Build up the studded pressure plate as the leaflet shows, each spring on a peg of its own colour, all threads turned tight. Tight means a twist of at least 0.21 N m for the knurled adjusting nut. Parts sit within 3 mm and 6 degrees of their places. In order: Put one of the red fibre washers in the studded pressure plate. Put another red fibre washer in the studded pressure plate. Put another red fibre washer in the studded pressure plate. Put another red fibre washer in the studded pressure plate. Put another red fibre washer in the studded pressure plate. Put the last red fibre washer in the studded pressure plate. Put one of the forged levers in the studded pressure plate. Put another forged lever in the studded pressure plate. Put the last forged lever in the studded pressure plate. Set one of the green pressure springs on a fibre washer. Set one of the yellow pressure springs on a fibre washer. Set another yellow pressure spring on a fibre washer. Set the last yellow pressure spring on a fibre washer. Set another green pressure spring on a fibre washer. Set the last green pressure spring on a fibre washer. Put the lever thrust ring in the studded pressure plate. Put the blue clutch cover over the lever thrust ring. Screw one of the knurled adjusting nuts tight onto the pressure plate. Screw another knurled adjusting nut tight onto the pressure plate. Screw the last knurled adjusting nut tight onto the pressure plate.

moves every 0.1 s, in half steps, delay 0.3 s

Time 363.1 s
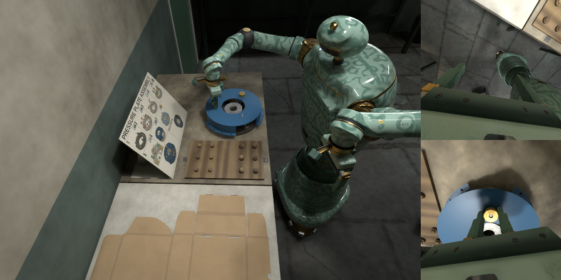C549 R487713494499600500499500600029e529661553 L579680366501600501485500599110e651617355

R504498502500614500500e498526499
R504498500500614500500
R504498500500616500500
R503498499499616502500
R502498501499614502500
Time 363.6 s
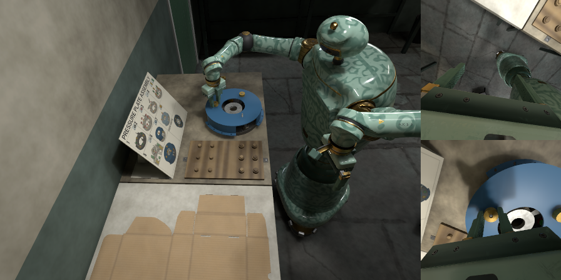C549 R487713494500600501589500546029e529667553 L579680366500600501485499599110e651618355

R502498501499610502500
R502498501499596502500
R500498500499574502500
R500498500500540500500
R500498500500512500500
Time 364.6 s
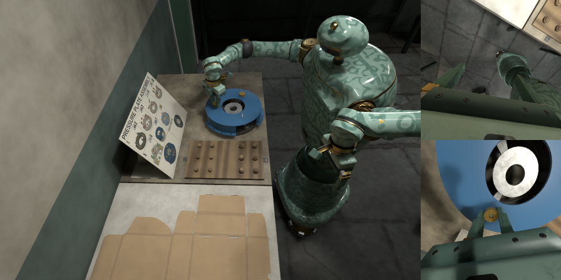C549 R488713494500600501566501425029e528674552 L580680366500600501485500599110e651618355

hold
hold
R502500501500494500500
R502500501500464500500
R502498501500428500500
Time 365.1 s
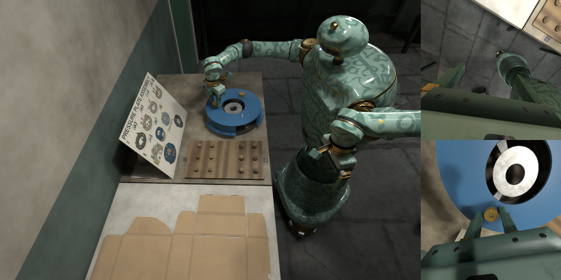C549 R488713494500600501566501425038e528673552 L580680366500600501485500599110e651618355

R500498500500404500500
R500498500500390500500
R502500501500386500500
R502500501500384500500
R500498500500384500500
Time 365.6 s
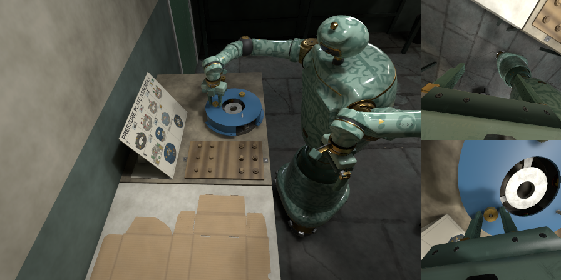C549 R488713494500600501599500485038e528669553 L580680366500600501485500599110e651618355

R500498500500384500500
R502498501500384500500
R502500501500384500500
R502500501500384500500
R500498500500384500500
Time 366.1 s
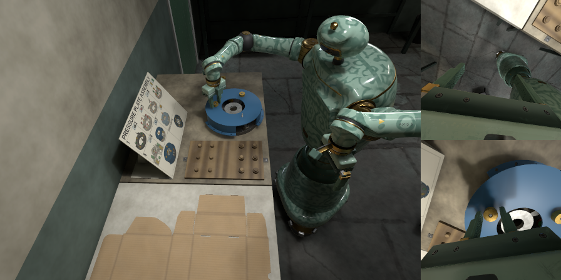C549 R488713494500600500557500582038e529663553 L580680366500600501485500599110e651618355

R500498500502384501500
R500498500500382500500
R502498501501382498500
R502500501500384500500
R501500498500384500500
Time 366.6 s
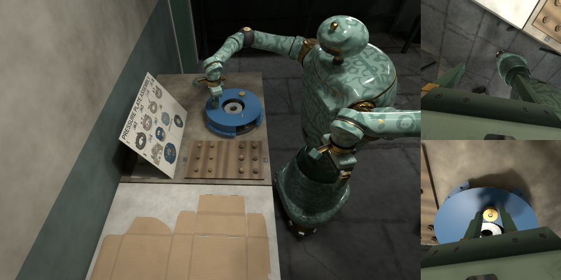C549 R488713494499600501452499587038e529658553 L580680366500600501485500599110e651618355

R500500500501384498500e501494498
R502498501501384498500
R502498501500384500500
R500498500498384499500
R502498501499386497500
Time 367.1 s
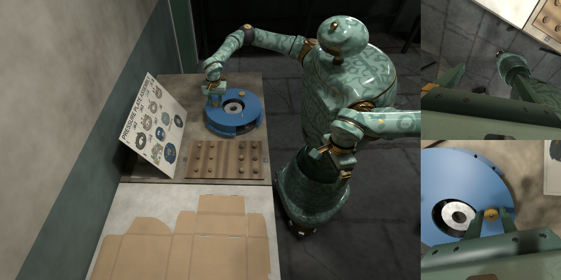C549 R488713494500600501400500495038e530655552 L580680366500600501485500599110e651618356

R500500500500396500500
R500500500500414500500
R502498501500450500500
R502498501
hold
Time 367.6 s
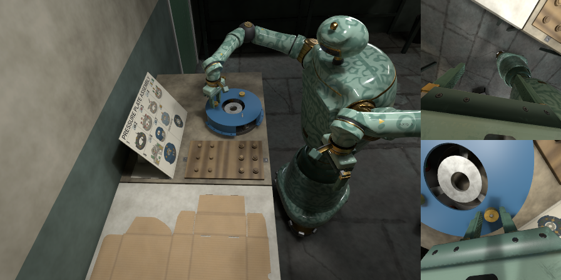C549 R488713494500600500450500413038e530652552 L580680366500600501485500599110e651618356

hold
R500500500500500500462
hold
hold
hold
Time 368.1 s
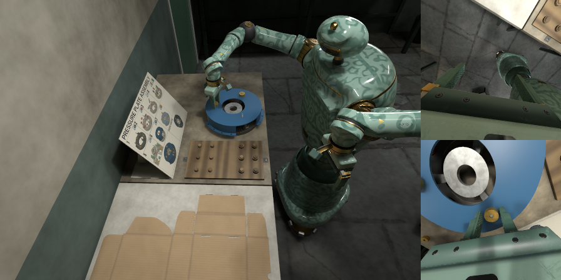C549 R488713494499600500457500410028e530652552 L580680366500600501485500599110e651618356

R501498503500520500500
R501498503500556500500
R501500503500586500500
R501500503500604500500
R501500503500614500500
R501498503500618500500
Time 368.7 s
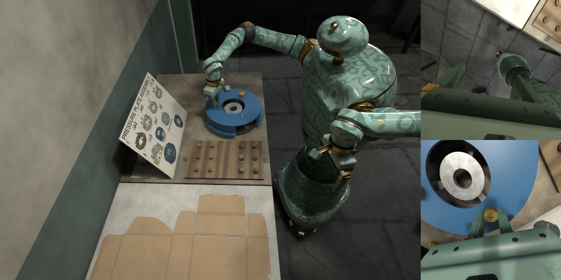C549 R488713494500600500433500425028e530653552 L580680366500600501485499599110e651618356

R503498503502618501500
R503498503502618501500
R503498503500618500500
R503498503499618502500
R503498503502618501500
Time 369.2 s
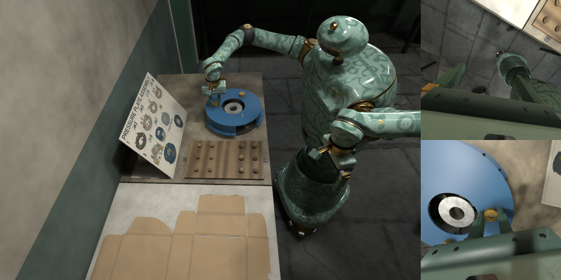C549 R487713493500600501403500523028e530656552 L579680366501600501485499599110e651618356

R505498504500618500500
R506498502500618500500
R506498502500618500500
R506498502500620500500e496526498
R504498502500620500500
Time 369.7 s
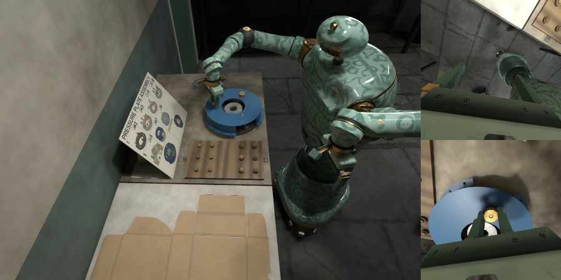C549 R487713494499600500478500597028e529660553 L579680366500600501485499599110e651618356

R504498502500618500500
R504498502500616500500
R504498502500618500500
R504498502500618500500
R502498501499618502500
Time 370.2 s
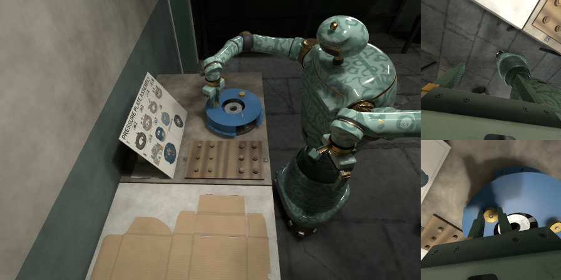C549 R487713494500600501578500563027e529666553 L580680366500600501485500599110e651618355

R502498501499618502500
R502498501499610502500
R502498501499596502500
R500498500499568502500
R500498500499532502500
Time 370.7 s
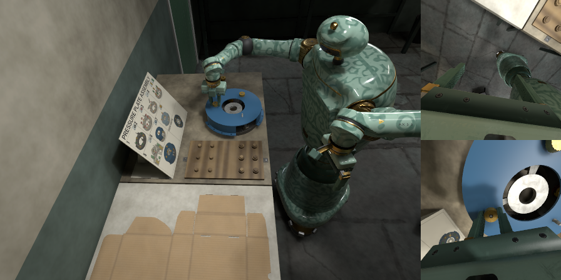C549 R488713494500600501591500458027e528672552 L580680366500600501485500599110e651618355

hold
hold
R499498502500500500511
hold
hold
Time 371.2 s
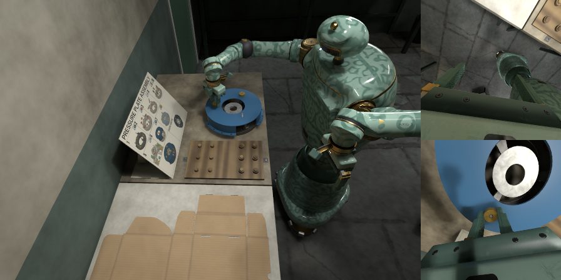C549 R488714494500600501566501425027e528673552 L580680366500600501485500599110e651618355

hold
R503500499499494502500
R503500499500466500500
R500498500500434500500
R500498500500408500500
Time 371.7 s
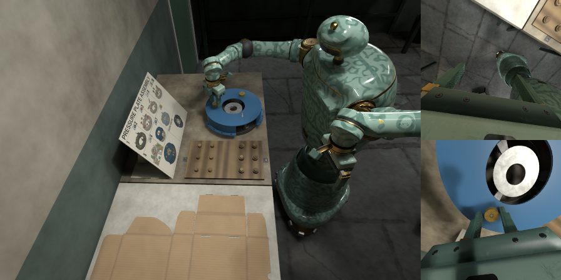C549 R487713494500600501566501425038e528673552 L580680366500600501485500599110e651618355

R502498501500390500500
R502498501500384500500
R500498500500384500500
R500500500501384498500
R502500501501384498500
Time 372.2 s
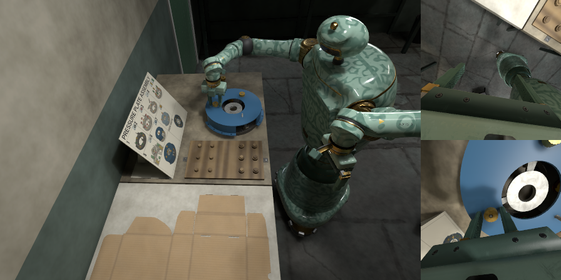C549 R488713494500600500600500494038e529668553 L580680366500600501485500599110e651618355

R503498499500384500500
R502498501500384500500
R500500500500384500500
R500498500500384500500
R500498500500384500500
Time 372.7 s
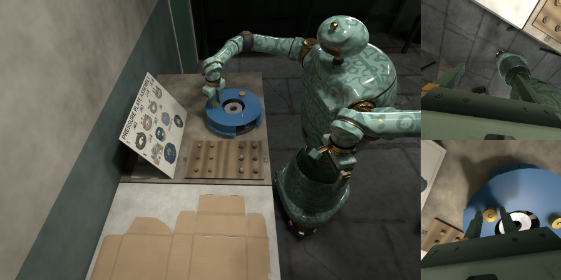C549 R488713494500600501550499586038e529662553 L580680366500600501485500599110e651618355

R502500501500384500500
R502498501498384499500
R500498500499384497500
R500498500501384498500
R503500499500382500500
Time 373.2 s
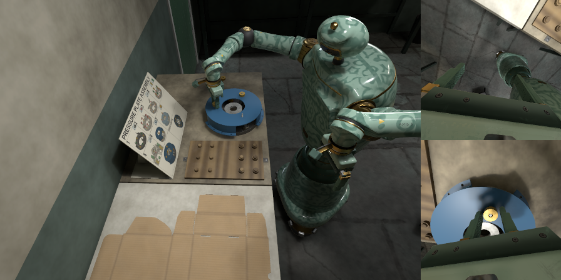C549 R488713494499600501445499583038e530657553 L580680366500600501485500599110e651618355

R502498501500384500500
R502498501500384500500
R500500500500384500500
R500500500501384498500
R500500500501384498500
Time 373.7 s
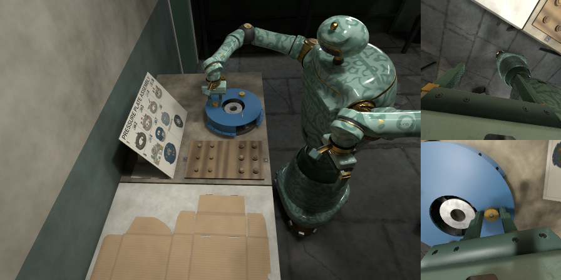C549 R488713494500600501401500487038e530653552 L580680366500600501485500599110e651618355

R502498501499386497500
R502498501498398499500
R500498500500420500500
R500500500500454500500
R501498498500484500500
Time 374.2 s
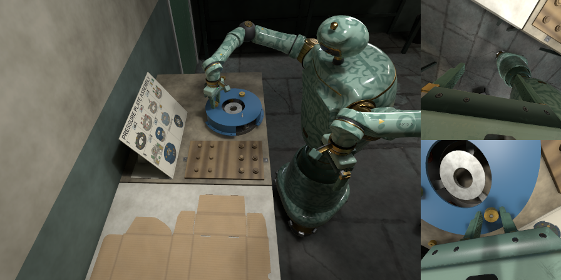C549 R488713494500600501465500406038e531650552 L580680366500600501485500599110e651618355

R502498501
hold
hold
hold
R500500500500500500462
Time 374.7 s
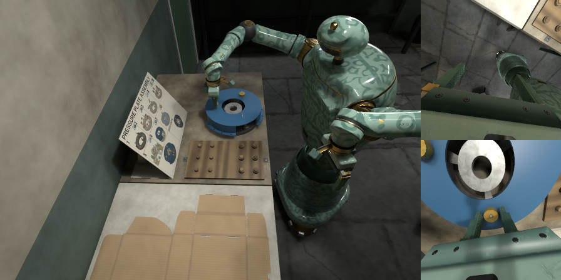C549 R488713494500600501494501400038e531650551 L580680366500600501485500599110e651618355

hold
hold
hold
R502500501500518500500
R502500501500550500500e498512504
R502500501500580500500
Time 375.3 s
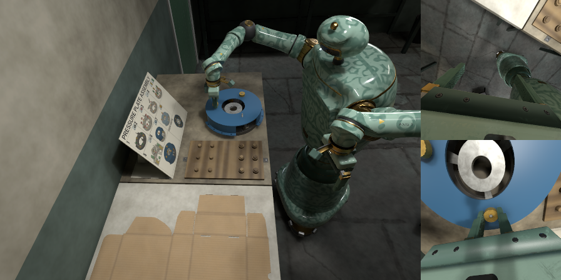C549 R488713494500600501494501400027e531650551 L580680366500600501485500599110e651618355

R502500501500602500500
R501500503502612501500
R501500503502616501500
R501500503502616501500
R501500503502618501500
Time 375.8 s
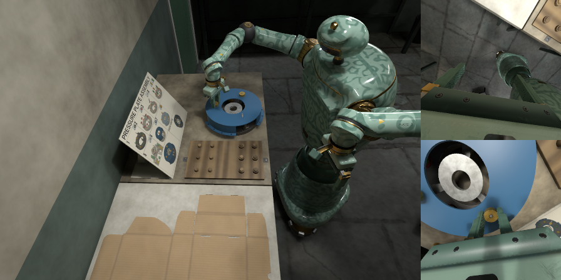C549 R487713494500600500426500433027e530653552 L580680366500600501485500599110e651617355

R503500503501618503500
R503500503501616503500
R503498503500616500500
R503498503500618500500
R503498503500616500500
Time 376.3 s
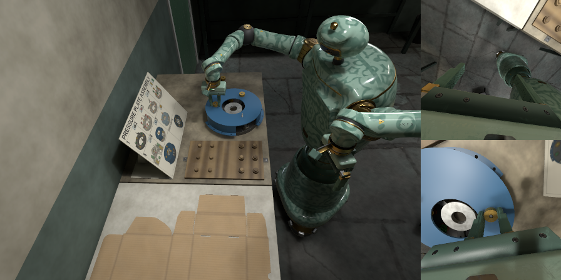C549 R487713493500600501407499537028e530656552 L579680366500600501485499599110e651617355

R504498502499616502500
R504498502501618503500
R504498502502616501500
R504498502500616500500
R504498502500618500500
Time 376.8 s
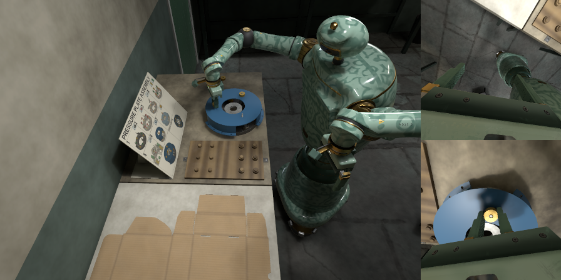C549 R487714494499600500492500600028e529660553 L579680366500600501485500599110e651617355

R504498502500616500500
R504498502500616500500
R504498502500616500500e498526499
R502498501499616502500
R502498501499618502500
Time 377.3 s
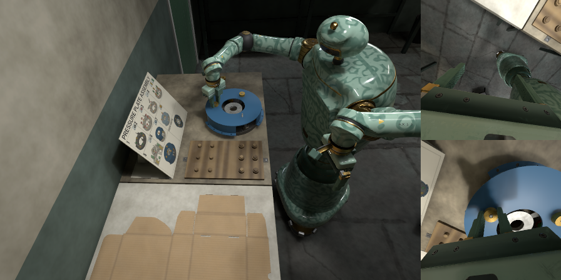C549 R487714494500600501586500551027e529665553 L579680366500600501485500599110e651617355

R502498501499618502500
R502498501499608502500
R500498500499592502500
R500498500500564500500
R500498500500528500500
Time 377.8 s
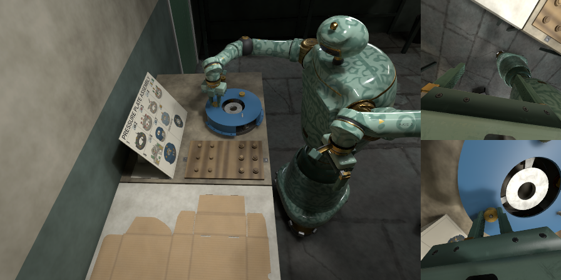C549 R488714494500600501585500448027e528672552 L580680366500600501485500599110e651618356

hold
hold
R499498502500500500511
hold
hold
hold
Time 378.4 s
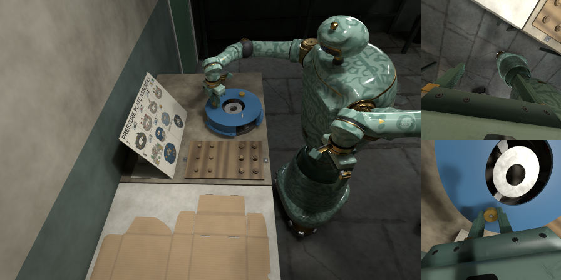C549 R488714494500600501567500425027e528673552 L580680366500600501485500599110e651618356

R503500499500494500500
R503498499500466500500
R503498499500434500500
R502498501500408500500
R502498501500390500500
